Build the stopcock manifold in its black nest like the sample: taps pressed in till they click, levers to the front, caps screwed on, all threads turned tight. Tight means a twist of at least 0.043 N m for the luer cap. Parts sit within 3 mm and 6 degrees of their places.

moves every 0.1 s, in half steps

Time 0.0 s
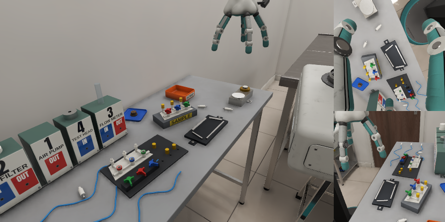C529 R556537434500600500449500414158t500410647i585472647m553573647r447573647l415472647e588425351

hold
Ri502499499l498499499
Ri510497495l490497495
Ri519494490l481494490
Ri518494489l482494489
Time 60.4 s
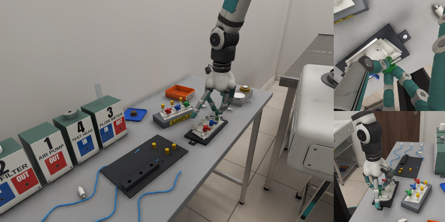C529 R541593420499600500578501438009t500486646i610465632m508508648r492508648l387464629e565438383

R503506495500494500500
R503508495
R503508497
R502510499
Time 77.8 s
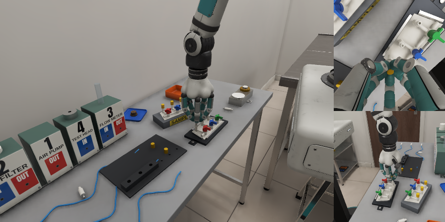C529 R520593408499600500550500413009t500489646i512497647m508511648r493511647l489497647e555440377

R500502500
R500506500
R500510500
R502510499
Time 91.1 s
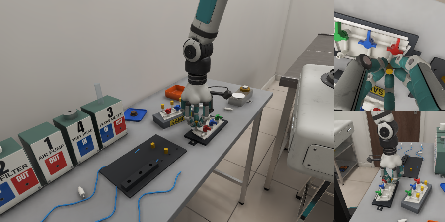C529 R520598408500600500404500471018t500483647i517495647m510514647r490514647l484495646e552443379

hold
hold
Ri499500500r500499500
R502500499500502500500t500504500i496501500m497497500r502496500l503501500
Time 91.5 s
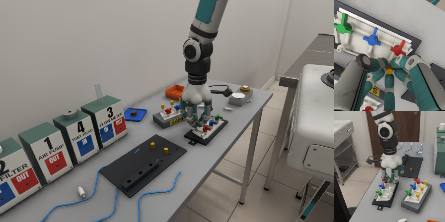C529 R520598408500600500407500464018t500483647i516495647m510514647r490514647l484495646e552443379

R502500499500504500500t500505500i495502500m497496500r503495500l504502500
R502498499500506500500t500505500i494502500m497496500r503495500l505502500
R502498499500506500500t500505500i494502500m497496500r504495500l505502500
R502498499500510500500t500501500i498501499m499498500r502498499l501500500
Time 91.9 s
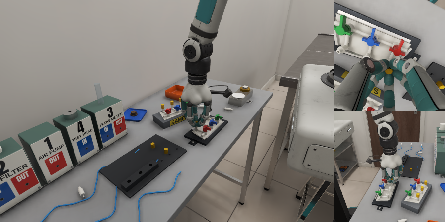C529 R520598408500600500405500468010t500487648i512496648m508510648r492510649l487496648e552443379

R502500499500520500500t500504497i493502495m496495496r504494495l506502496
R502500499500552500500t500507495i489504492m493491493r507490492l511503493
R503500501500584500500t500510494i486505491m492490492r508488491l513504492
R503498501500598500500t500509495i487505492
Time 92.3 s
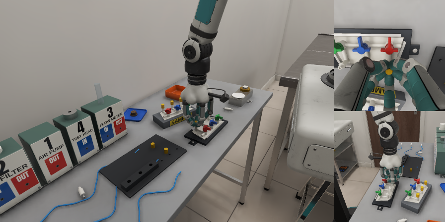C529 R520598408501600500401501513008t500487646i511496647m507509646r493510647l488496647e551443379

R502498499500600500500
R502498499500602500500
R502500499500606500500r507489493l512503493
R502500499500608500500
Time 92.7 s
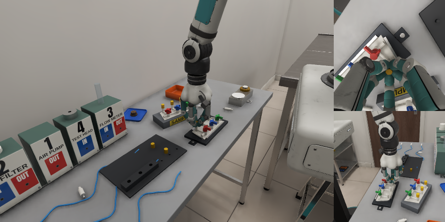C529 R520598408501600500439501579008t500487646i511496647m507509646r493510647l488496647e551443379

R502498499500606500500
R502498499500606500500
R502498499501608502500
R502498499503608501500
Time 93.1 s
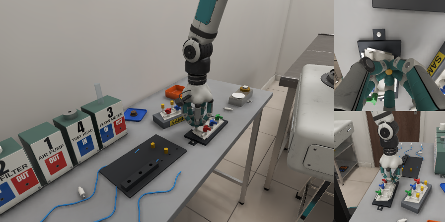C529 R520598408500600500516500599008t500487646i511496647m507509646r493510647l488496647e551443379

R502498499500606500500
R502500499500606500500
R503500501500606500500
R502498499500606500500
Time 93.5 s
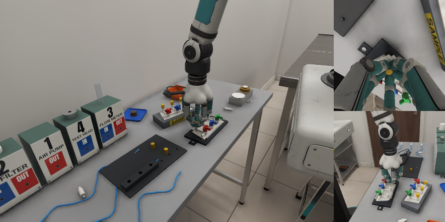C529 R520598408500600500582500558008t500488646i511496647m507509646r494510647l488497647e551443379

R502498499500606500500
R502498499500606500500r505488492l513501492
R502500499500606500500t500506497i492506495m493496496r501490495l510499495
R502500499501600502500i493507495
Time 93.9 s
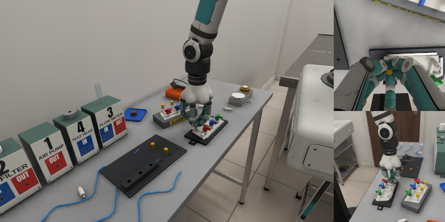C529 R520598408500600499598500482008t500487646i510494647m509508646r495511647l488498646e551443379

R502498499500568500500i493509495l510497495
R502498499500528500500t500507496i492510494m490496495r500488494l512496494
Rt500508496i492511494m489496495r500486494l513495494
Rt500509495i491512493m488495494r500485493l515494493
Rt500508496i492509494m490496495r501487494l513496494
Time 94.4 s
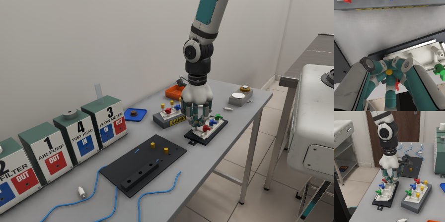C529 R520598408500600500593500462008t500488646i510494646m509507646r496511646l488497646e551443379

Rt500503498i497504498m496499498r500494498l505499498
R502498499t500499500i501500500m500501500r500501500l500502500
Ri501500500l499501500
R502498499t500499500i501500500m500501500r499500500
Rt500499500l499500500
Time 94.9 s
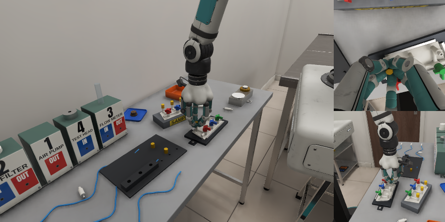C529 R520598408500600500593500462012t500486647i512493647m511508647r496513647l486499647e552443379

Rt500498499i502500499m501502499r498501499l498499499
Rt500496499i505499499m502506499r494504499l495498499
Rt500496500i505500500m501506500r494504500l496497500
Rr495502501l497497501
